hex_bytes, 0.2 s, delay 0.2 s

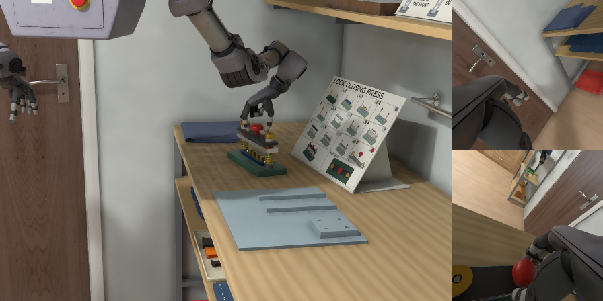R 107 464 1936, 1 100 1, -97 1 23, 40, tips 15 21 124, 23 77 126, 5 75 126, -11 40 66, -27 37 59. L -606 415 1861, 0 100 0, -21 0 -98, 96, tips 15 12 123, 26 -105 124, 5 -106 125, -16 -106 122, -40 -102 103. Base. Camera 589, 0 27 96, 100 -1 0

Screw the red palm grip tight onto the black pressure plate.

8018027FD8038048CBA367F4817800800800800800800800800800800800800800800800800800800800000800800800800800800800800800800800800800800800800800800
